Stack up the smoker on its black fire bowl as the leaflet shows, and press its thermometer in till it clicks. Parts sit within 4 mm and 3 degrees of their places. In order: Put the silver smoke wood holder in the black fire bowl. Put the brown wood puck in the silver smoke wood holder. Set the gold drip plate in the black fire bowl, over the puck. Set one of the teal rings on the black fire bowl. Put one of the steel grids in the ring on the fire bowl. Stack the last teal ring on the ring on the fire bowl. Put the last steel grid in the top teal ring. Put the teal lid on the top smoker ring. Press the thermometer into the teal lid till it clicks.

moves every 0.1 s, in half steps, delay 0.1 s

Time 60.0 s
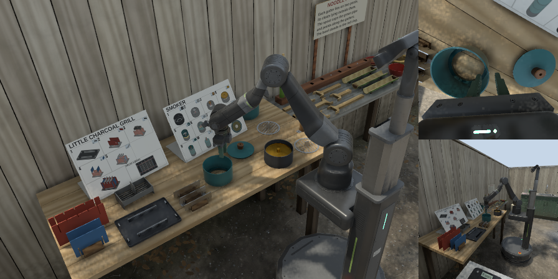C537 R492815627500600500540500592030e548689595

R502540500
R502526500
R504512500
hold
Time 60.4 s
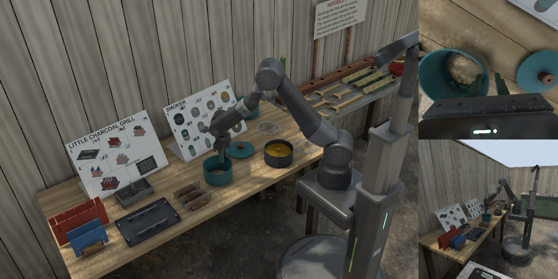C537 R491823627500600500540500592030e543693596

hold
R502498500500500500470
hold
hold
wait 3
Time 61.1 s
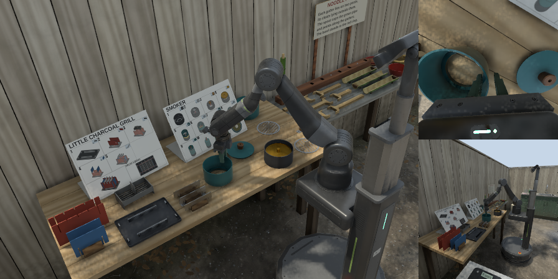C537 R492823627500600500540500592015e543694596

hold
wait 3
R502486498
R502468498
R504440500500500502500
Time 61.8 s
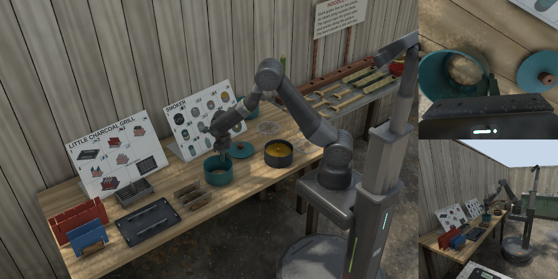C537 R492823627501600500540499592005e543693596

R508414505
R515398513
R525400522
R541416539498502502500
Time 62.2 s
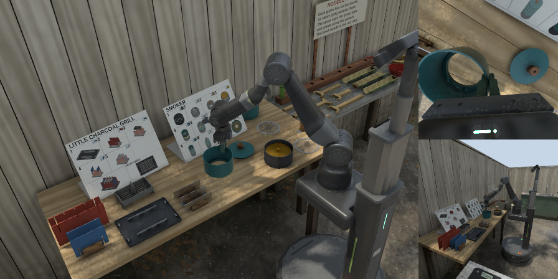C537 R493807628500600501540499592005e553686594

R558438554
R574468561
R582492560
R591502551
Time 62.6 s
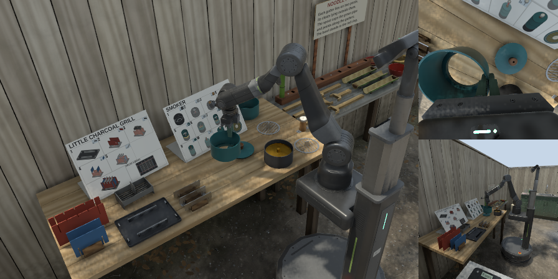C537 R504794639500600500540500591005e565679596

R599504539
R604502529
R607502524
R607504518
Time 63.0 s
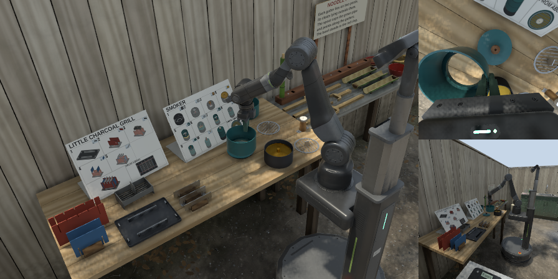C537 R524796648500600501540499591005e574675600

R607504514
R607502512
R606502509
R600502505
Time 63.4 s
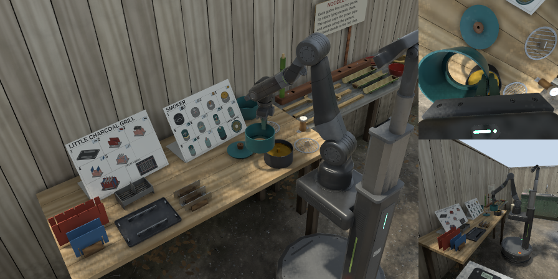C537 R547797652500600501540500591005e585672600

R590502502
R566502503
R542500501
R518498499
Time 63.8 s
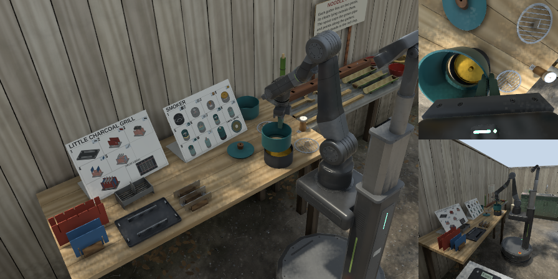C537 R565798653500600501541500591005e593670599

hold
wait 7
R500498498
hold
hold
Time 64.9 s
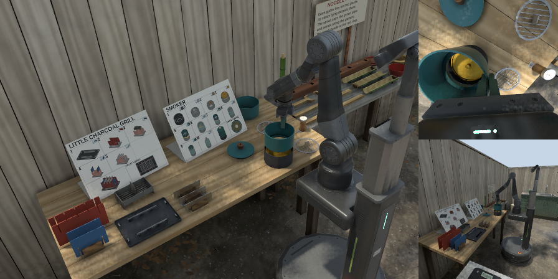C537 R567798654500600501541499591005e594670599

R500496498
R500496498496500502500
R500498498
R500506498
R500516496
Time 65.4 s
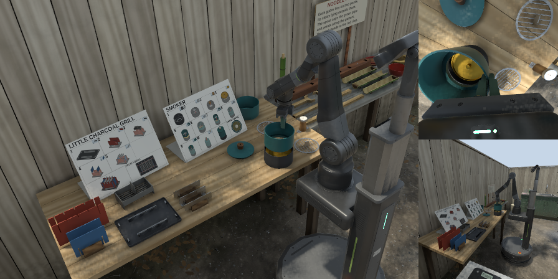C537 R567799654500600500541500591005e593670599

R498524496
R498526496
R500522498
R502516498
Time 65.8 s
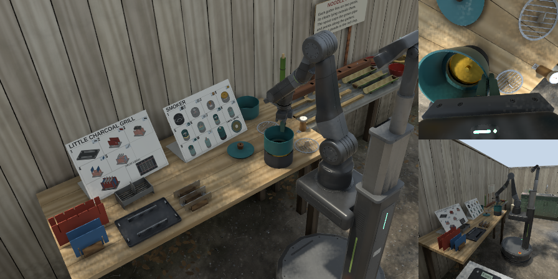C537 R567804653500600500541500591005e590671602

R502508498
hold
hold
R500500498502500500515
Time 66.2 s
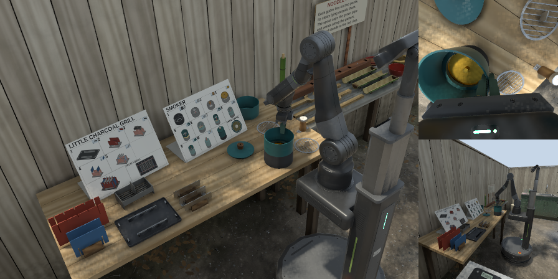C537 R567806653500600499541501591005e589672604

hold
hold
hold
hold
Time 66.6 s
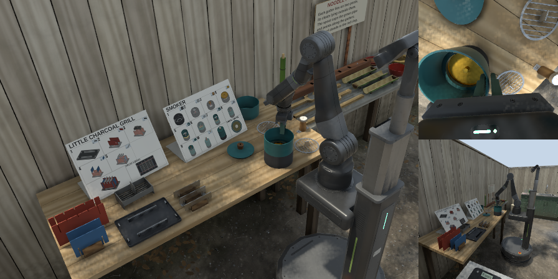C537 R567806653500600500541500591019e588672604

hold
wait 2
R502486498
R502470498500498500511
R502446500500496500500
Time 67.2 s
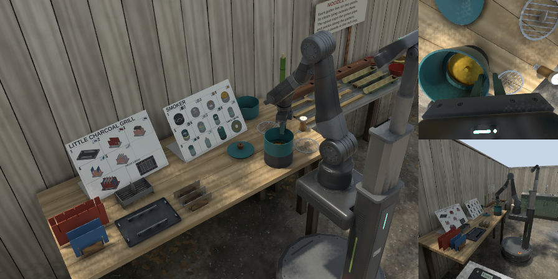C537 R567805653500600500541500591020e589672603

R508430501500490500500
R533440508500480500500
R561470514500470500500
R575510521500466500500
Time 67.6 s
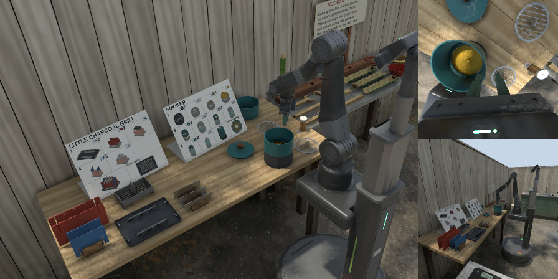C537 R571793654500600500530500595031e597669595

R577544521500464500500
R573562519500464498500
R571568517500464498500
R565574517500464498500
